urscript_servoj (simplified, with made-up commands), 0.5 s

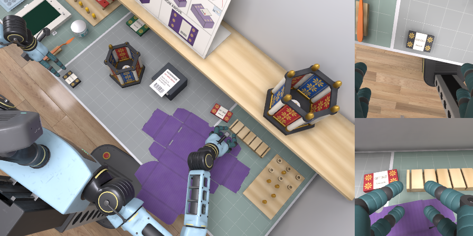R joints 111 107 -122 131 -141 49 -35, 473 -435 114, 75 -17 -64, -22 -98 -1, 25, tips 19 -20 131, 19 21 131, -19 21 131, -19 -20 131. L joints 13 91 6 133 -76 103 -45, 326 322 190, 0 0 -100, 0 -100 0, 112, tips 19 66 131, 19 -66 131, -19 -66 131, -19 66 131. Torso joints 634. Base. Camera 173 -390 1154, 24 15 -96, 54 -84 0
right: servoj([1.9360, 1.8648, -2.1249, 2.2805, -2.4651, 0.8600, -0.6036])
right: rq_move(199)
right: set_thumb([0.019, -0.020, 0.131])
right: set_index([0.019, 0.021, 0.131])
right: set_middle([-0.019, 0.021, 0.131])
right: set_ring([-0.019, -0.020, 0.131])
left: servoj([0.2295, 1.5903, 0.0979, 2.3243, -1.3271, 1.7939, -0.7904])
left: rq_move(0)
left: set_thumb([0.019, 0.066, 0.131])
left: set_index([0.019, -0.066, 0.131])
left: set_middle([-0.019, -0.066, 0.131])
left: set_ring([-0.019, 0.066, 0.131])
set_torso([0.634])
set_base([0.000, 0.000, 0.0000])

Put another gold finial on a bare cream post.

right: servoj([1.9259, 2.0044, -2.1019, 2.0314, -2.4039, 0.7579, -0.7339])
right: rq_move(198)
left: servoj([0.2281, 1.5938, 0.0975, 2.3241, -1.3266, 1.7911, -0.7913])
set_base([0.000, 0.000, 0.0001])
